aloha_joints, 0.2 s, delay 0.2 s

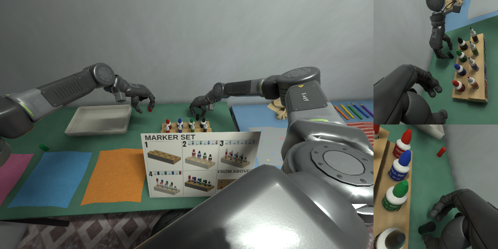R joints 73 58 -108 71 124 -25 -48, 518 -380 49, 0 0 -100, 81 58 0, 32, tips 14 23 124, 24 70 125, 6 70 126, -10 40 66, -22 39 60. L joints 91 4 -104 59 121 -48 -39, 533 -106 223, 0 0 -100, -14 99 0, 30, tips 15 -24 124, 24 -70 126, 7 -69 126, -10 -40 66, -21 -39 59. Torso joints 394. Base. Head -30 52. Camera 58 -41 679, 53 -31 -79, -50 -87 0
[1.586, 0.078, -1.807, 1.026, 2.105, -0.834, -0.682, 0.32, 0.015, -0.024, 0.124, 0.024, -0.070, 0.126, 0.007, -0.069, 0.126, -0.010, -0.040, 0.066, -0.021, -0.039, 0.059, 1.278, 1.014, -1.893, 1.237, 2.171, -0.428, -0.834, 0.33, 0.014, 0.023, 0.124, 0.024, 0.070, 0.125, 0.006, 0.070, 0.126, -0.010, 0.040, 0.066, -0.022, 0.039, 0.060, 0.394, 0.000, 0.000, 0.000, -0.523, 0.907]

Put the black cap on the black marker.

[1.586, 0.078, -1.807, 1.026, 2.106, -0.835, -0.682, 0.32, 0.015, -0.024, 0.124, 0.024, -0.070, 0.126, 0.007, -0.069, 0.126, -0.010, -0.040, 0.066, -0.021, -0.039, 0.059, 1.235, 0.991, -1.881, 1.195, 2.225, -0.412, -0.898, 0.33, 0.015, 0.023, 0.124, 0.024, 0.070, 0.125, 0.006, 0.070, 0.125, -0.010, 0.040, 0.066, -0.021, 0.039, 0.060, 0.394, 0.000, 0.000, 0.000, -0.523, 0.907]
